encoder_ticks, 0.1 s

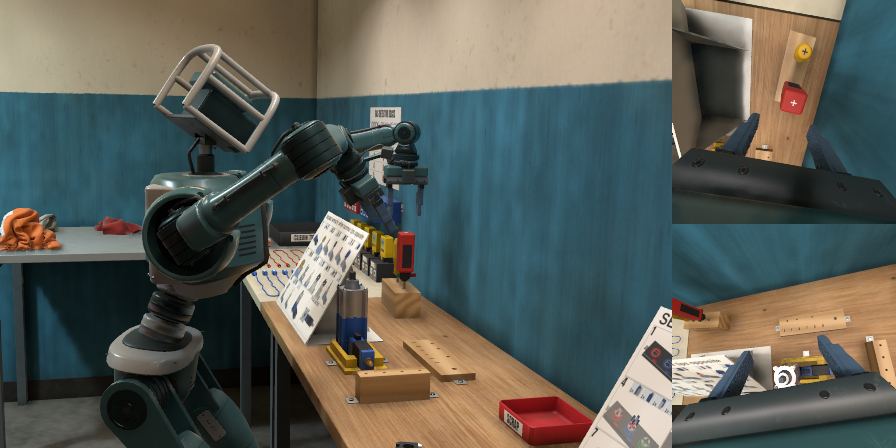R joints 125 22 -92 113 -86 70 -107, 410 39 312, 48 31 -82, 41 -91 -10, 90. L joints 133 60 -119 79 108 -104 -62, 464 433 287, -1 0 -100, 98 22 -1, 67. Torso joints 357. Base. Camera 433 -1677 548, -7 99 -14, 100 7 2
3474,2297,1000,3329,1071,2844,831,90,3566,2734,691,2942,3277,869,1340,67,357,0,0,2048

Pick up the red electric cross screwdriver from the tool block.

3459,2364,986,3453,894,2746,858,90,3546,2730,689,2896,3261,880,1296,67,357,0,0,2048
